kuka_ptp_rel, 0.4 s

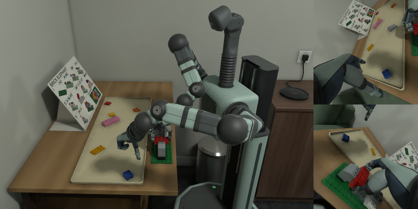R joints 148 -11 73 125 68 -13 57, 358 23 866, 0 2 -100, 95 -30 0, 58, tips 13 3 105, 20 73 105, 5 73 105, -8 36 47. L joints 128 43 66 96 49 -27 -81, 528 147 927, 0 0 -100, -55 84 0, 59, tips 12 11 103, 13 -86 105, 5 -37 63, -8 -34 56. Torso joints 572. Base. Camera 674 980 1586, -26 -84 -48, -96 29 0

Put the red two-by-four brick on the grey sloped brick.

R: PTP_REL {A1 -1.65, A2 -1.21, A3 -1.62, A4 -0.08, A5 -0.63, A6 2.09, A7 0.79}
R: GRIP(42.9)
L: PTP_REL {A1 -0.19, A2 -0.24, A3 -0.09, A4 -0.48, A5 -0.08, A6 -0.18, A7 -0.18}
L: GRIP(59.6)
